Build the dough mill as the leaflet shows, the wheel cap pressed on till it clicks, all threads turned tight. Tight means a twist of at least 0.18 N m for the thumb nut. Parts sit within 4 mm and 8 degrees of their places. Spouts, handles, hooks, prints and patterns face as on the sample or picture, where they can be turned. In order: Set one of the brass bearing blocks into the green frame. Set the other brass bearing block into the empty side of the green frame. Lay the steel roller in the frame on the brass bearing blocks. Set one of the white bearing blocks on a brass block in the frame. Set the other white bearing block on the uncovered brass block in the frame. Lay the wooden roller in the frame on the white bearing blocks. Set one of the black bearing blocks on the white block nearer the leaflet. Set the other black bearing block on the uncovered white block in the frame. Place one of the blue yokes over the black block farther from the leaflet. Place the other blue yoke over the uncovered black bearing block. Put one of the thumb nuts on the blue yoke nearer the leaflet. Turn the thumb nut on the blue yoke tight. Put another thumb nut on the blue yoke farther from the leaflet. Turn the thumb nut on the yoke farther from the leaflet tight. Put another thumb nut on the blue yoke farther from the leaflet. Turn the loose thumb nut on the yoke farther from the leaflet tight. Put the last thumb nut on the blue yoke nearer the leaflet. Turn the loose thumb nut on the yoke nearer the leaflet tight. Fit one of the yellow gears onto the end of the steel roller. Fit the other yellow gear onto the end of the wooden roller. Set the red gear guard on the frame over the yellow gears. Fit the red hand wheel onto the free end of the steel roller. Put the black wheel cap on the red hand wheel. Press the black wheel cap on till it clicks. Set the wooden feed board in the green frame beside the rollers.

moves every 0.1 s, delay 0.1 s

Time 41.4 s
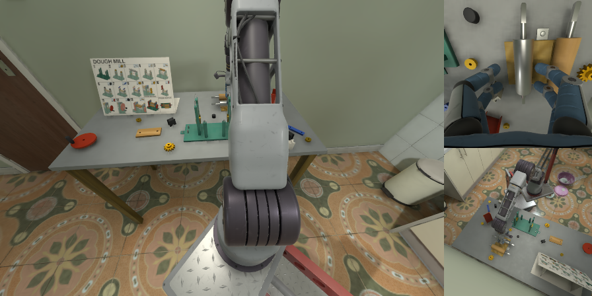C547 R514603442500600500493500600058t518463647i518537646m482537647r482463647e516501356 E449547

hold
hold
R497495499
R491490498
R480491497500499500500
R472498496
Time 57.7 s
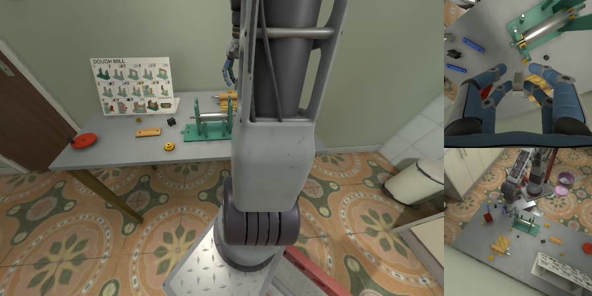C547 R517562400500600500405500531035t518474647i518526646m482516650r482484650e518472312 E449547

R483490462500471500500
R488513474499478500500
R495531489499485500500
R499532498499492500500
R500520500
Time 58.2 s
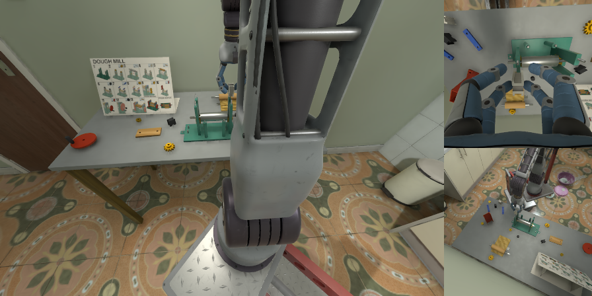C547 R511565387500600500400500492035t518474647i518526646m482516650r482484650e516468299 E449547

R500508501
hold
hold
R500500500
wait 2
R500500500500500499500
R499501500500501498500
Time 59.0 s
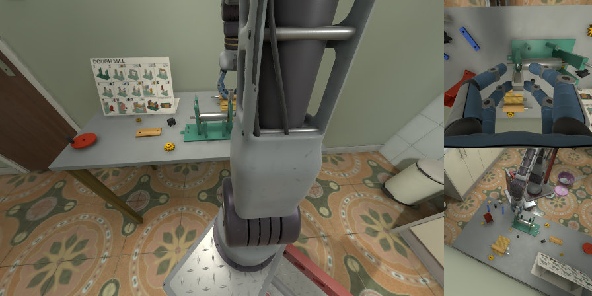C547 R511568387500600500400500491035t518474647i518526646m482516650r482484650e516469301 E449547

R499502500
R500503499500500499500
R500503499
R500503500
R500504501
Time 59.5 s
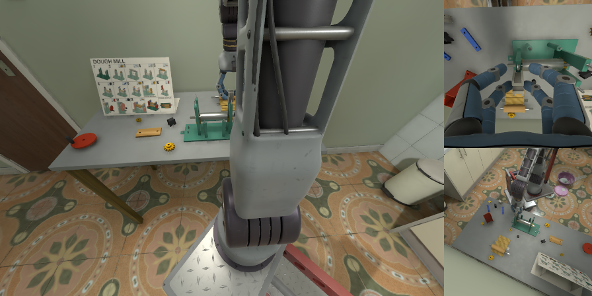C547 R511569387502600500400502491035t518474647i518526646m482516650r482484650e516469301 E449547

R500504500
R500503500
hold
hold
hold
